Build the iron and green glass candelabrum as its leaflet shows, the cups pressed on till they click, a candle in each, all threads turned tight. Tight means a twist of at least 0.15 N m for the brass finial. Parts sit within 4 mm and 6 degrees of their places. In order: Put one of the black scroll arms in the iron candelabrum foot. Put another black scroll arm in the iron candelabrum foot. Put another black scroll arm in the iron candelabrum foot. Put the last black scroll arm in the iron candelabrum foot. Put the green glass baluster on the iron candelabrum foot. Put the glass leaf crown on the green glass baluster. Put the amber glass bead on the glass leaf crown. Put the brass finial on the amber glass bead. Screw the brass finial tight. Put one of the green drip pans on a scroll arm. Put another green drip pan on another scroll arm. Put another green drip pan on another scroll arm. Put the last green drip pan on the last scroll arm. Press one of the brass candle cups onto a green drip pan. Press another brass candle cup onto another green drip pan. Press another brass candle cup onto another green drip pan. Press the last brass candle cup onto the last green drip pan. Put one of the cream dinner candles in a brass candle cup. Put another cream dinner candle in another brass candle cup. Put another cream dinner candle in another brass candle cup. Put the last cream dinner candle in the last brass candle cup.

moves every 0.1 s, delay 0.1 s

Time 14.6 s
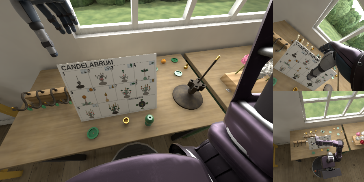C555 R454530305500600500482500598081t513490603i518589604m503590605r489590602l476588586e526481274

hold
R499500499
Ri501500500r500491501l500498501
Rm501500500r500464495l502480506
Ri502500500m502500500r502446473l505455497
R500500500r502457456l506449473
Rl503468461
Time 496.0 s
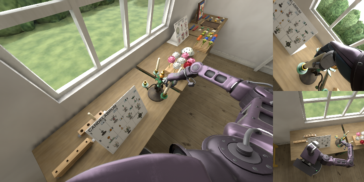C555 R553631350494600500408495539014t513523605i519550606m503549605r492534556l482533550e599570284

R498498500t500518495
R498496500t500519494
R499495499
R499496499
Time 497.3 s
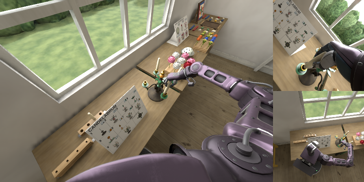C555 R553631351493600500408494539013t512525605i519551606m503550605r492534556l482533550e598570284

hold
hold
hold
hold
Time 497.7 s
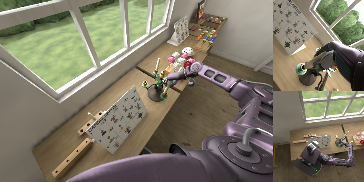C555 R553631351493600500408494539013t512525605i519551606m503550605r492534556l482533550e598570284

hold
R499497499
R499495499
hold
hold
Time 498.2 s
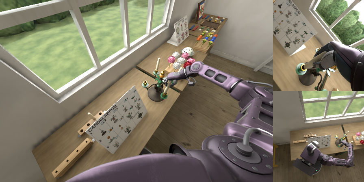C555 R553630351493600500408494539013t512525605i519551606m503550605r492534556l482533550e598570284

hold
R499499499500500501500
R500501498502500501500
R501503496503500502500
R501504496503500501500
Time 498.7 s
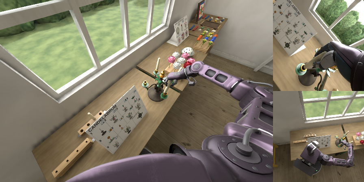C555 R553630351492600501408493539013t512525605i519551606m503550605r492534556l482533550e599570284

R500505497502500501500
R499505498
R499499499
hold
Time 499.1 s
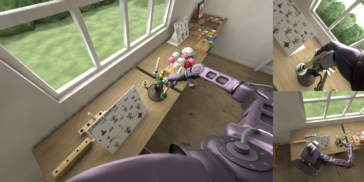C555 R553631350491599504408490538013t512525605i519551606m503550605r492534556l482533550e599570282

hold
hold
hold
hold
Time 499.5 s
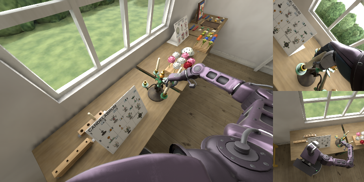C555 R554631350491600503408490538013t512525605i519551606m503550605r492534556l482533550e600570282

hold
R499498498501500500500
R499496498
R499495499
hold
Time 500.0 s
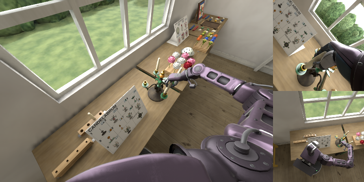C555 R554630350491599504408490538013t512525605i519551606m503550605r492534556l482533550e600570281

hold
hold
R499500499
R500502500500500501500
R500504501
